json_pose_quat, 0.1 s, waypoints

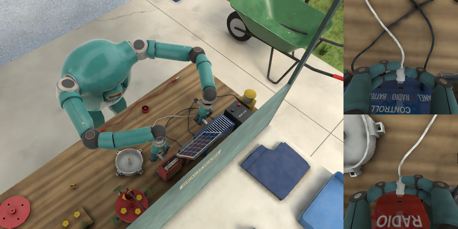R 592 -64 46, 3 1 -100, -9 100 1, 9, tips 0 -15 129, 12 9 130, -12 13 131. L 586 263 46, 0 -2 -100, 2 100 -2, 8, tips 0 15 129, 12 -8 130, -12 -13 131. Base. Camera 1096 -545 1459, -38 41 -83, 68 73 5
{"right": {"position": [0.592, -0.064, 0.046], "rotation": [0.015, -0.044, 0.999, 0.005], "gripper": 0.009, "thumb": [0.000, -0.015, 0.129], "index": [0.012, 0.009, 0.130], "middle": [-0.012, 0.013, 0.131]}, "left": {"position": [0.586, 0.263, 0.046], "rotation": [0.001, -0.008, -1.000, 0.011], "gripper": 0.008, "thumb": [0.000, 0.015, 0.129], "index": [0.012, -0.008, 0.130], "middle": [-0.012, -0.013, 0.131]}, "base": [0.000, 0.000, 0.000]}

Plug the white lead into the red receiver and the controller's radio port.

{"right": {"position": [0.612, -0.066, 0.038], "rotation": [0.013, -0.044, 0.999, 0.008], "gripper": 0.000, "thumb": [0.000, -0.002, 0.121], "index": [0.012, 0.000, 0.125], "middle": [-0.012, 0.000, 0.124]}, "left": {"position": [0.606, 0.265, 0.040], "rotation": [-0.001, -0.009, -1.000, 0.010], "gripper": 0.000, "thumb": [0.000, -0.001, 0.118], "index": [0.012, 0.005, 0.122], "middle": [-0.012, 0.003, 0.122]}, "base": [0.000, -0.001, 0.000]}
